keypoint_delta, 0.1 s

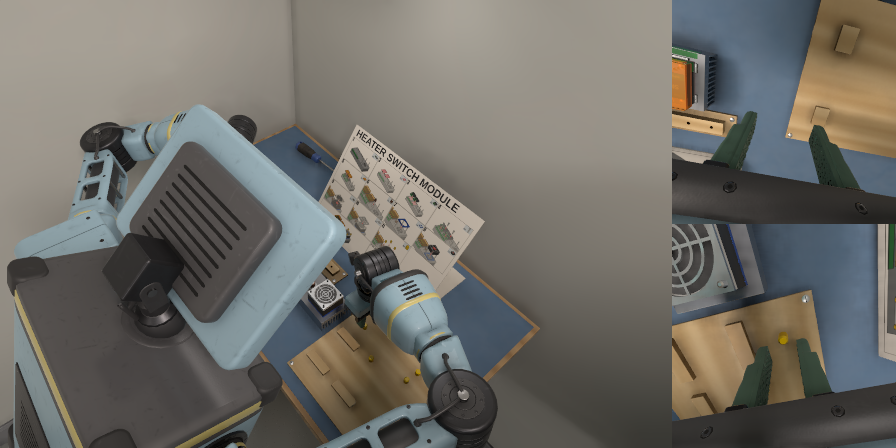R 106 923 497, 0 100 1, 78 0 62, 27. L -192 846 791, 1 100 0, -62 1 78, 55. Base. Camera 973, 3 76 64, 100 -4 0

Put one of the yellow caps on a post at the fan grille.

R499504501500500499500500499 L500500500 B500500500
